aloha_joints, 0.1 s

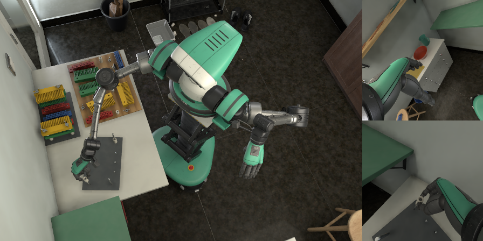R joints 80 34 -93 69 53 -45 81, 676 -157 139, 12 32 -94, 93 -37 0, 5, tips 16 32 124, 16 60 125, 7 45 63, -10 43 56, -22 42 51. L joints 93 129 -34 139 109 -98 44, 198 401 482, 1 0 -100, -87 -50 -1, 96, tips 15 12 123, 21 -106 124, 4 -106 125, -13 -107 122, -28 -104 102. Torso joints 333. Base. Camera 727 388 1766, -35 -22 -91, -65 75 7
[1.615, 2.259, -0.589, 2.433, 1.899, -1.703, 0.772, 1.00, 0.015, 0.012, 0.123, 0.021, -0.106, 0.124, 0.004, -0.106, 0.125, -0.013, -0.107, 0.122, -0.028, -0.104, 0.102, 1.396, 0.588, -1.631, 1.205, 0.919, -0.785, 1.409, 0.06, 0.016, 0.032, 0.124, 0.016, 0.060, 0.125, 0.007, 0.045, 0.063, -0.010, 0.043, 0.056, -0.022, 0.042, 0.051, 0.333, 0.000, 0.000, 0.000]

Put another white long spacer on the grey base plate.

[1.615, 2.259, -0.589, 2.433, 1.899, -1.703, 0.771, 1.00, 0.015, 0.012, 0.123, 0.021, -0.106, 0.124, 0.004, -0.106, 0.125, -0.013, -0.107, 0.122, -0.028, -0.104, 0.102, 1.342, 0.555, -1.642, 1.143, 0.879, -0.725, 1.430, 0.00, 0.018, 0.044, 0.121, 0.017, 0.050, 0.122, 0.007, 0.045, 0.063, -0.011, 0.042, 0.056, -0.022, 0.042, 0.051, 0.333, 0.000, 0.000, 0.000]
